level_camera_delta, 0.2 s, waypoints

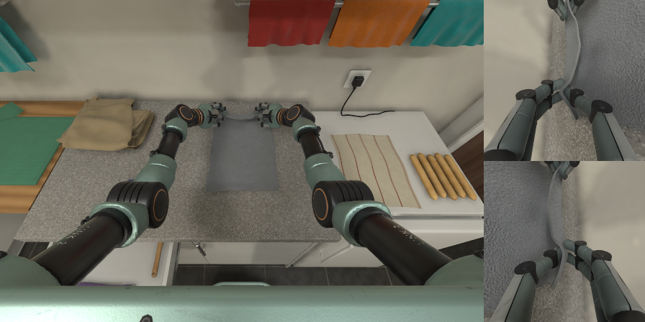R 69 623 643, -48 56 67, 0 -76 65, 0, tips 0 -8 147, 12 6 148, -12 6 147. L -80 622 641, 49 56 67, -1 77 -64, 0, tips 0 6 146, 12 -7 148, -12 -8 147. Base. Head 0 56. Camera 829, 0 83 55, 100 0 0

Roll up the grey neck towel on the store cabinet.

R500500500t500520490i500484492m500486494 L500500501500500500501t500481490i500515493m500514494 B500500500
